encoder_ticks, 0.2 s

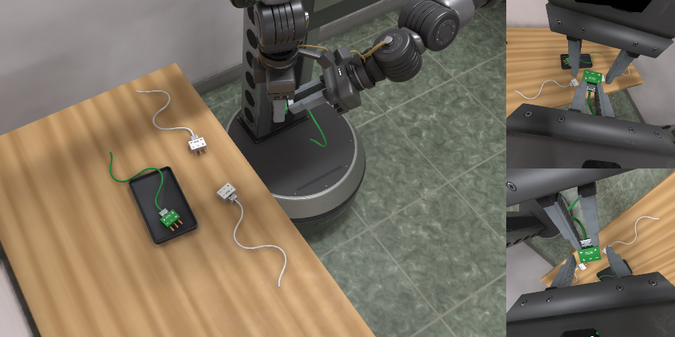R joints -10 136 29 133 -60 39 98, 358 -358 1068, 2 4 -100, 90 -45 0, 56. L joints 107 -15 -94 76 -25 30 -88, 374 -326 1067, -37 -75 -55, -89 45 0, 17. Torso joints 639. Camera 920 -793 1928, -45 31 -84, 53 85 3
1931,3593,2379,3559,1369,2495,3159,56,3262,1872,980,2911,1763,2393,1045,17,639

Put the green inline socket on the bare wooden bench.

1931,3589,2382,3559,1366,2496,3159,56,3263,1872,981,2911,1763,2393,1046,0,639
